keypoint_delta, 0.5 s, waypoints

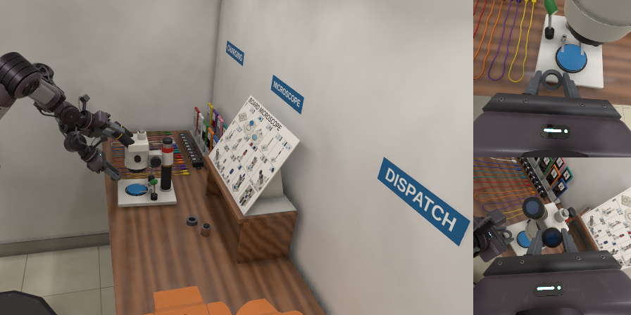R -374 646 1387, 65 52 56, 72 -65 -24, 36. L -405 868 1462, 67 71 22, 32 0 -95, 42. Base. Camera 942, 5 45 89, 99 -11 0

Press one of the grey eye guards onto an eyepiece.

R501500501489511501510491495 L500500500496500514505500486 B500500500
